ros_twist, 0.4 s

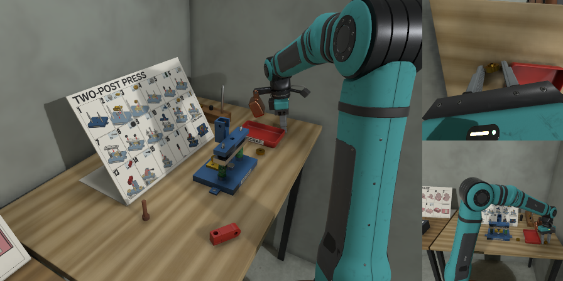R 215 -629 18, -21 0 -98, -2 100 0, 38. Camera 245 383 530, 20 -84 -51, -97 -24 1

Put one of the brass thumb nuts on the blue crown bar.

twist: {linear: {x: 0.000, y: 0.000, z: 0.021}, angular: {x: 0.00, y: 0.00, z: 0.00}}
gripper: {position: 0.000}
